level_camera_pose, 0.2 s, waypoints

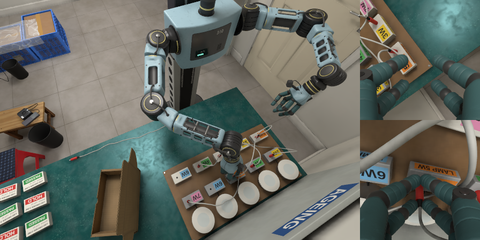R 237 747 138, 24 93 -27, 75 0 66, 0, tips 19 -6 132, 19 7 132, -19 10 132, -19 -10 132. L 463 657 411, -49 86 -14, 19 26 95, 28, tips 19 22 131, 19 -22 131, -19 -22 131, -19 23 131. Base. Camera 816, 2 88 47, 100 -2 0
R559687285524593473575500566000t500500500i500500500m500500500r500500500 L616664353451586486519526595028t500500500i500500500m500500500r500500500 B500500500

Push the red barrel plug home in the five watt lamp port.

R559687284t500508497i500488495m500489496r500511495 Li500499500
